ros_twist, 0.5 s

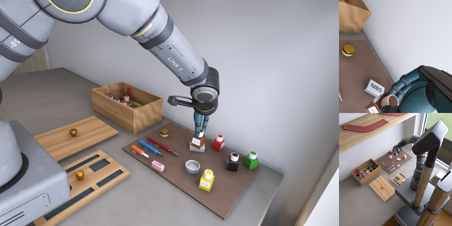R 548 -173 129, 0 0 -100, 95 32 0, 17, tips 13 24 104, 18 53 105, 3 54 105. Base. Camera 47 -443 472, 70 55 -46, 65 -75 9

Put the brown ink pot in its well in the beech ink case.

twist: {linear: {x: 0.019, y: 0.235, z: 0.058}, angular: {x: -0.01, y: -0.01, z: -0.10}}
gripper: {position: 0.002}
thumb: {thumb_x: 0.000, thumb_y: 0.000, thumb_z: 0.000}
index: {index_x: -0.001, index_y: -0.002, index_z: -0.001}
middle: {middle_x: 0.000, middle_y: 0.000, middle_z: 0.000}
cmd_vel: {linear: {x: 0.000, y: 0.000}, angular: {z: 0.000}}
